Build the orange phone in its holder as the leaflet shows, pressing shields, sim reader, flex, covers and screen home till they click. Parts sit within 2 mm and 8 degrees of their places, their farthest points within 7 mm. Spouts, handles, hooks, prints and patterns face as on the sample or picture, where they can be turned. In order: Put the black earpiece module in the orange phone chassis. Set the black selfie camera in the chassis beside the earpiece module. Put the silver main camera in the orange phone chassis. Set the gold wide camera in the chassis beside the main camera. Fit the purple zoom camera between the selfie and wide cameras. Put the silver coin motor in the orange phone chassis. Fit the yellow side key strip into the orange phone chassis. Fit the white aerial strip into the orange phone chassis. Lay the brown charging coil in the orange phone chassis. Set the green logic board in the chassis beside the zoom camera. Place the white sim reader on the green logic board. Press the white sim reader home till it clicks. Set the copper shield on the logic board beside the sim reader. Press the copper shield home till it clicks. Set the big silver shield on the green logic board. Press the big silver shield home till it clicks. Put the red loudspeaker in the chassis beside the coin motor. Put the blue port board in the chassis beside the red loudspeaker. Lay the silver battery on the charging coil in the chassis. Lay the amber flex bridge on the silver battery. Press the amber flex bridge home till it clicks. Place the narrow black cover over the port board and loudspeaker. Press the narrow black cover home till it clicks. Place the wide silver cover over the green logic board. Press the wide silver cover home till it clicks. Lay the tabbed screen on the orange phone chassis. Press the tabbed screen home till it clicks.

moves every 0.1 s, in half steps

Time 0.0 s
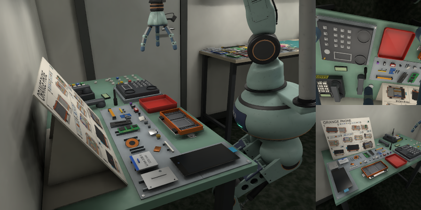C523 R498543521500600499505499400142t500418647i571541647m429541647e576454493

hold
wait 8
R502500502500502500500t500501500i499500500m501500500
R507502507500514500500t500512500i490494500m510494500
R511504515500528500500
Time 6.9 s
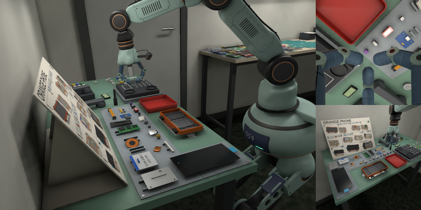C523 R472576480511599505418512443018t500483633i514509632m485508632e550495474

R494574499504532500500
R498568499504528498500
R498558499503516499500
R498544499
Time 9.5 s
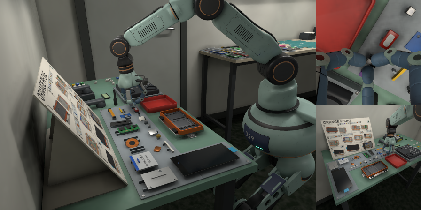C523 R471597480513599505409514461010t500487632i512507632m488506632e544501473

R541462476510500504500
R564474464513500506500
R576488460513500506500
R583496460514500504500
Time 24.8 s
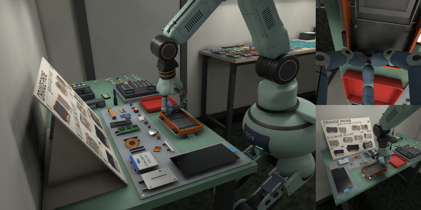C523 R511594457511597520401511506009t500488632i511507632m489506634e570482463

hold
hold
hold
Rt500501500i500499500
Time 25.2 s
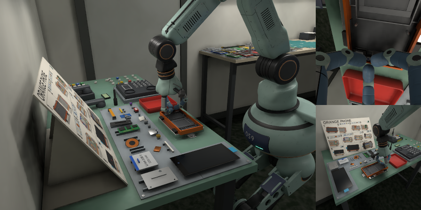C523 R511594457514597520401513506009t500488632i511507632m489506634e569482463

Rt500499500i501501500m499501500
Rt500498500m498501500
Rm497501500
Rm498501499
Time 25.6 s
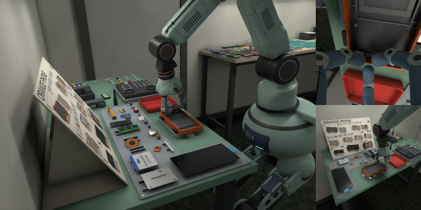C523 R511594457514597520401513506012t500486633i511507632m488507634e569482463

Rm500500499
R500498500500498500500t500494500i506503500m496503499
R497488498498488499500m495503500
R492478498495474497500t500495500
R484478492491458495500
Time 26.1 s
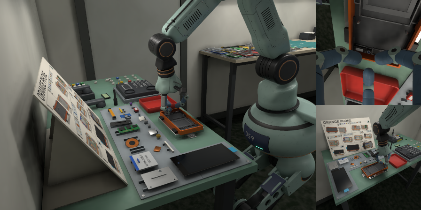C523 R510592457513597520401514496023t500480633i517510632m483510633e570481463

R476484490490444494500
R471494487490438494500
R465498484490436494500
R464498483490436494500
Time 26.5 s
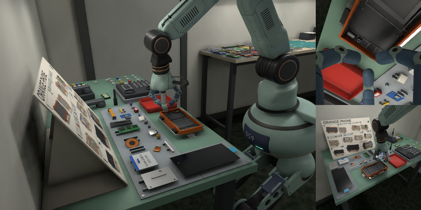C523 R503590453509598517414516451025t500479632i517510632m482510633e569482463

R462500482490438494500
R462500482491438495500
R462500482492436498500
R462500482492436498500
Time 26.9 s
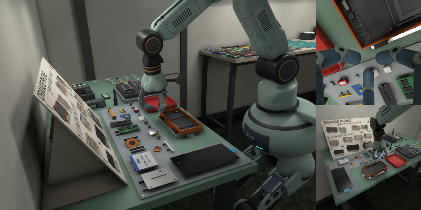C523 R495590449505599513448514416025t500479632i517510632m482510633e564485462

R462502482492436498500
R465502484494436499500
R469504486494436499500
R475510487494436499500
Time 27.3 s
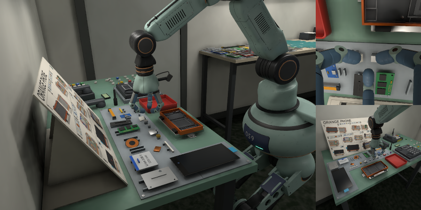C523 R487590445501600510494510401025t500479632i517510632m482510633e560488460

R482514491496436500500
R489516495497444501500
R496516500497454501500
R500512500497472501500
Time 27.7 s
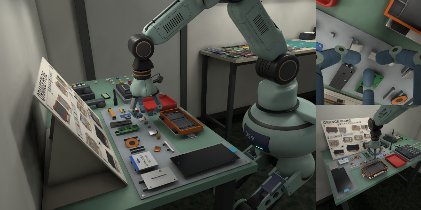C523 R484594444498600507536507407025t500479632i517510632m482510633e559490460

hold
hold
hold
R500504500
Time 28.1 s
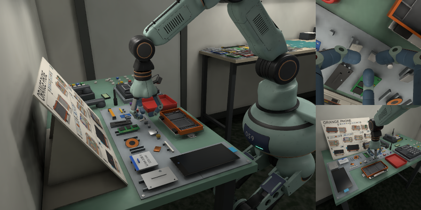C523 R484594444497600506540507408025t500479632i517510632m482510633e559489460

R500508500
R500514500
R500516500
R502512501
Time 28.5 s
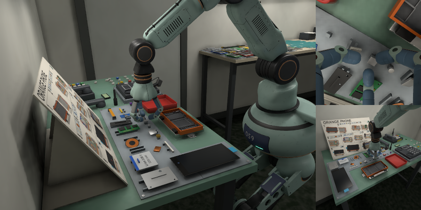C523 R484597444497600506539507408025t500479632i517510632m482510633e558490460

R502510501500502500500
hold
hold
hold
R499500502
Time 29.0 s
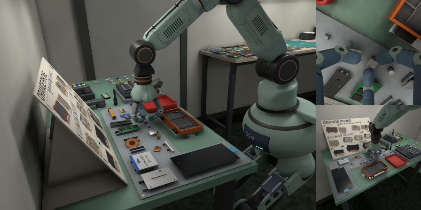C523 R484598444498600506539507408025t500479632i517510632m482510633e558491460

hold
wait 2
Rt500506500i496497500m505497500
hold
Rt500505500i496498500
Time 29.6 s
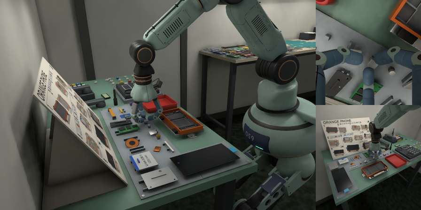C523 R484598444498600506539507408017t500484633i515508632m485509633e557491460

Rt500500499i499499499m502499498
Rt500500499i499500499
Rm501499499
hold
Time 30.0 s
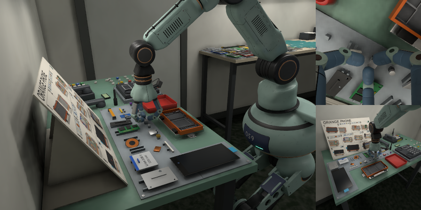C523 R484598444498600506539507408015t500485632i514508632m486508632e557491460

hold
R502490501
R504472500499500502500
R519462507498500508500
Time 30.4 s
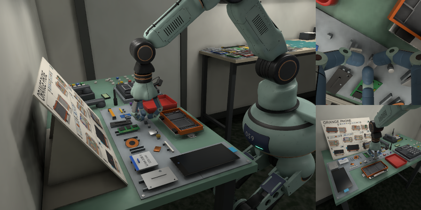C523 R485595445497600506539506408015t500485632i514508632m486507632e559489461

R543462522494500517500
R562472533491500523500
R572488539488500523500
R564502534489498522500
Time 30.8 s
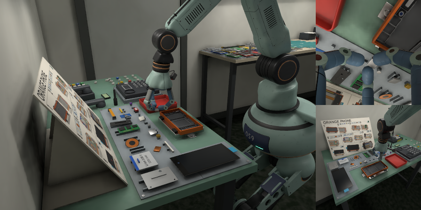C523 R496590451482598499537506407015t500485632i514508632m486507632e577478466

R544510524492498521500
R525510513493500515500
R509506505
R502502501499500502500
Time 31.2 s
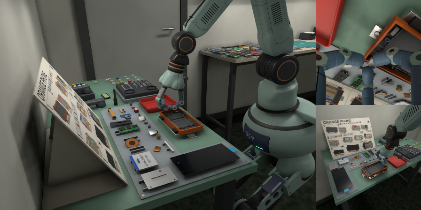C523 R502591454471595494537506407015t500485632i514508632m486507632e585474469

hold
hold
hold
R496502500503490495500
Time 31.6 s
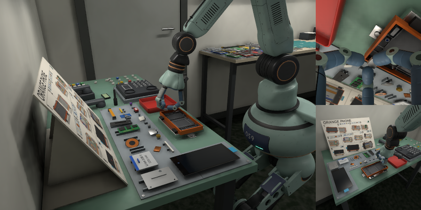C523 R502592454470595494537506407015t500485632i514508632m486507632e585474469

R494504499505484491500
R496510500503488495500
R498514499
R500514500
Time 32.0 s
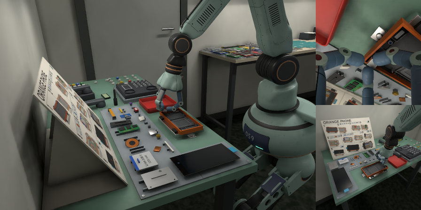C523 R502593454474596494545507411015t500485632i514508632m486507632e582475468

R500512500
R500508500
hold
hold
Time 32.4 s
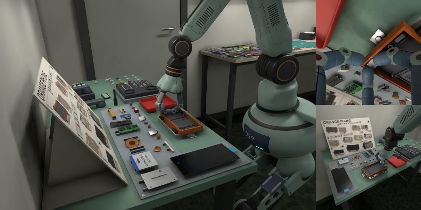C523 R502595454474596494545507411015t500485632i514508632m486507632e580476468

hold
R502500501
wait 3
Rt500500501
Rt500499501i500501500m500501500
Rt500498501i501501500m499502500
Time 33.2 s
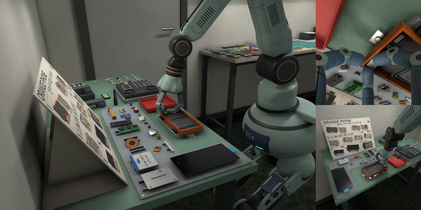C523 R502595454474596494545507411015t500485632i514508632m486507632e581476468

Rt500497500m498502500
Rt500498500
hold
hold
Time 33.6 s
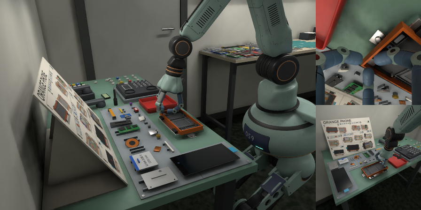C523 R502595454474596494545507411019t500482632i515509632m485509632e581476468

R500484496501500498500t500498500i502501500m498501500
R498470487502502497500
R493472461502502492500
R487482436501502487500
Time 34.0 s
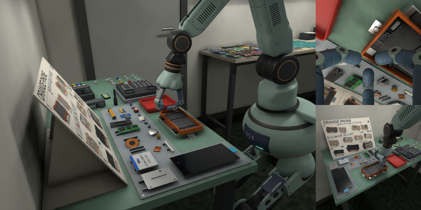C523 R502591452476597495544507411023t500480632i516510632m483510632e582475467

R485494421502504485500
R484498415501504487500
R485500413501504487500
R487502414501504487500
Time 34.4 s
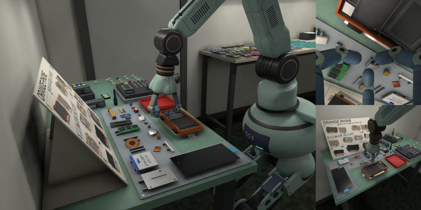C523 R499590432488599498542503409023t500480632i517510632m483510632e573480461

R486506419501504487500
R488512432501504487500
R492520455502502489500
R495526478501502491500
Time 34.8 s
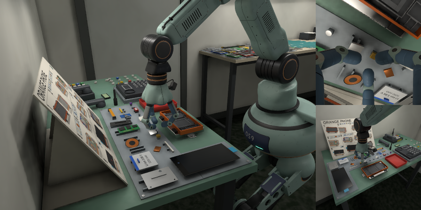C523 R496592417498600500540501408023t500480632i517510632m483510632e565487453

R497518493
hold
R502500501
R502500501500500500500
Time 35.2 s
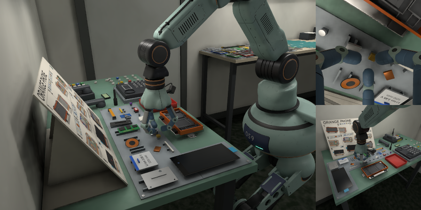C523 R496594416500600500539500408023t500480632i517510632m483510632e563489452

hold
R500508500
R501514498
R501516498
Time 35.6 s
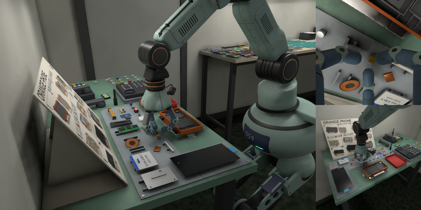C523 R496596416500600500539500408023t500480632i517510632m483510632e562490452

R500514500
R502510501
hold
R500500500
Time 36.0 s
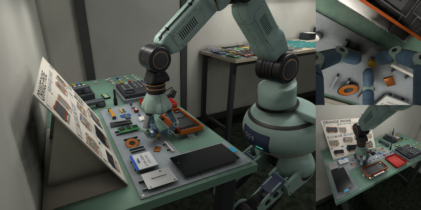C523 R497598416500600500539500408023t500480632i517510632m483510632e562490452

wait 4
R498500499
hold
hold
hold
Rt500505500i496498500m504498500
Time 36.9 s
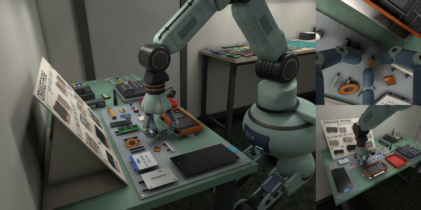C523 R496598416500600500539500408023t500480632i517510632m483510632e561490452

hold
Rt500505500i496498500m504498500
Rt500500499i499499500m501499500
Rt500500499i499499499m501499499
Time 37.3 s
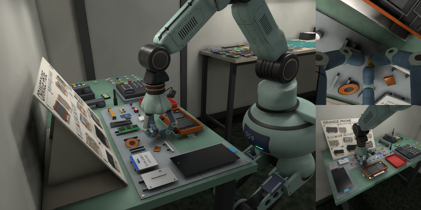C523 R496598416500600500539500408014t500485632i513508632m487508632e561490452

hold
Ri499499500
Rm501500500
Rt500500501
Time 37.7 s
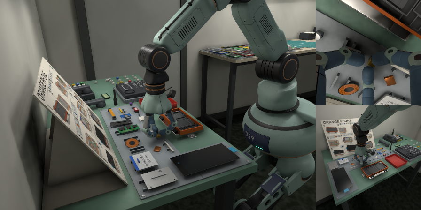C523 R496598416500600500539500408014t500485631i513507632m487507632e561490452

hold
hold
hold
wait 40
R499490502
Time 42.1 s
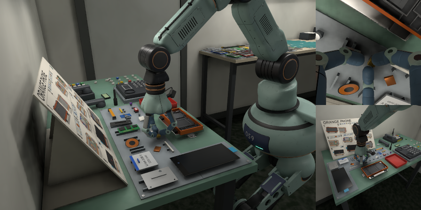C523 R496598416500600500539500408014t500485632i513507632m487507632e561490452

R501474503
R505462519499500502500
R511462544498500503500
R515472568499500506500
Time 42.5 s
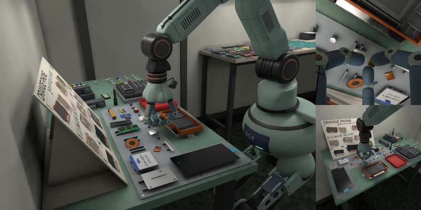C523 R498590423498600499539500408014t500485632i513507632m487507632e566486455

R519488584499500506500
R520496590499500506500
R520498590499500506500
R521500588497500505500
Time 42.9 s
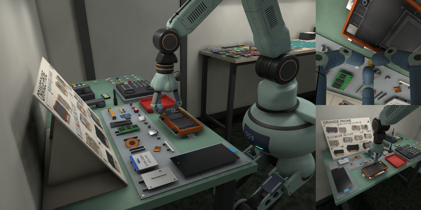C523 R502590442493600497539500408014t500485632i513507632m487507632e574479464

R519502580497500505500
R514506565499500506500
R509514543500500504500
R505514522501500503500
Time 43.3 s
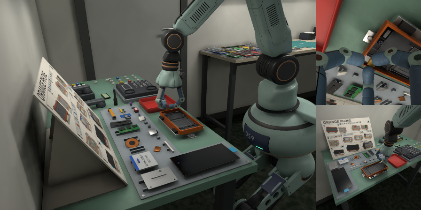C523 R505592455489599495539499408014t500485632i513507632m487507632e579476468

R502506508
R502502501
hold
hold
R501502498500506500500
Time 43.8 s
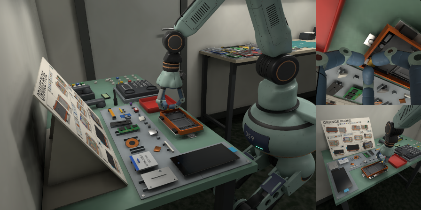C523 R505592455489599495539500408014t500485632i513507632m487507632e579476468

R501504498499510502500
R501508498
R501512498500502500500
R500514500
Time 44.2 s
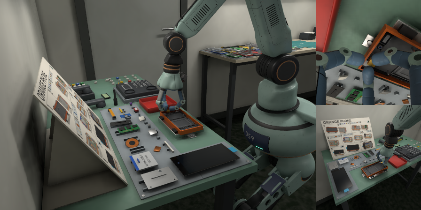C523 R505594455488599495535500406014t500485632i513507632m487507632e579476468

R500512500
R500506500
R500502500
hold
hold
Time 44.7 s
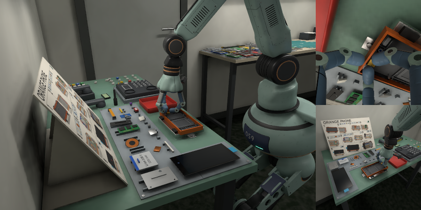C523 R505596455488599495535500406014t500485632i513507632m487507632e578477468

R500500500501500505500
R500500500504500509500
hold
hold
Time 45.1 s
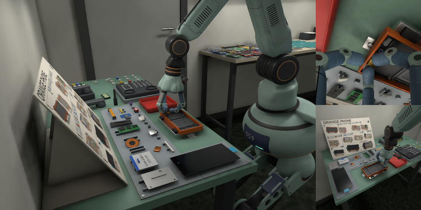C523 R505596455484599497535503406014t500485632i513507632m487507632e579476468

R501500498
hold
hold
hold
R500502500
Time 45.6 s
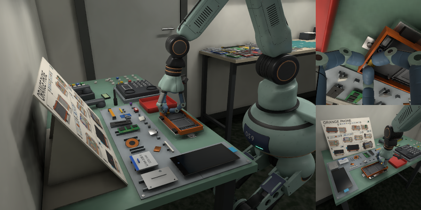C523 R505596455484599497535503406014t500485632i513507632m487507632e579476468

hold
R500502500
hold
hold
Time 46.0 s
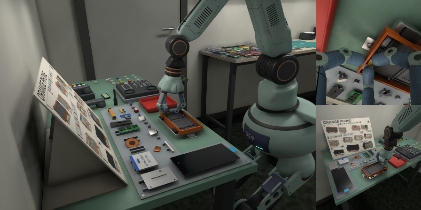C523 R505596455484599497535503406014t500485632i513507632m487507632e579476468

hold
hold
Ri501501500m500501500
Rt500499500m499500500
Rm499500500
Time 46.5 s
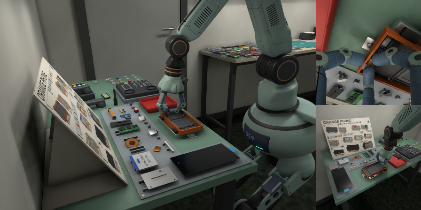C523 R505596455484599497535503406014t500485632i513507632m487508632e579476468

hold
hold
R498484503500504500500t500498500i502502500m498501500
R491468506498508499500
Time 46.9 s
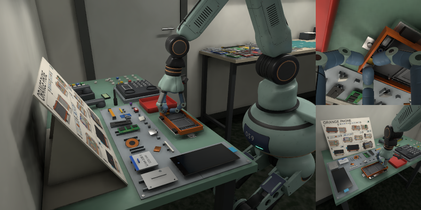C523 R505595455484599497534503406016t500484632i514508632m486508632e580476468

R478470517498518496500t500498500i502501500
R463478529496528495500m499501500
R451490538497534493500
R448498543497534493500
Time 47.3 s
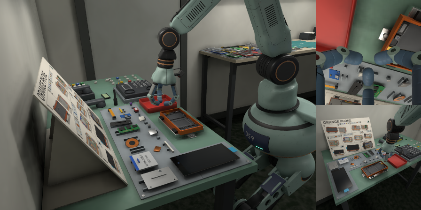C523 R498590461487599497516500401020t500482632i516509632m484509632e576477469

R446500542499532495500
R446500542498532496500
R448502543498532496500
R447502545499534495500
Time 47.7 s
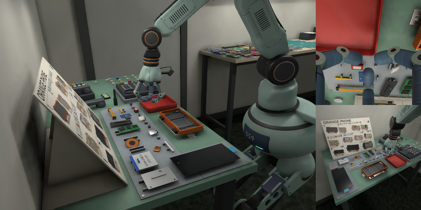C523 R486590471491600498490497401021t500482632i516509632m484509632e566483471

R446500542499532495500
R446500542499532495500
R446500542500534496500
R446502542500534496500
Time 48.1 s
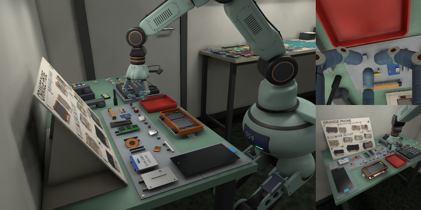C523 R475590480496600499465497406021t500482632i516509632m484509632e556490474

R454508537500532496500
R462514531500532496500
R477520519502528497500
R489522507501522498500
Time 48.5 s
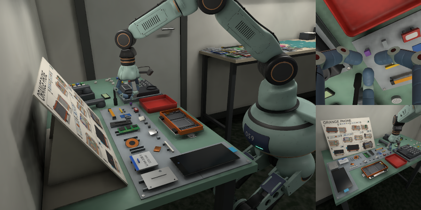C523 R466592487499600500444499417021t500482632i516509632m484509632e547498478

R497514501500512500500
R500504500500504500500
hold
R500500500
R500502500
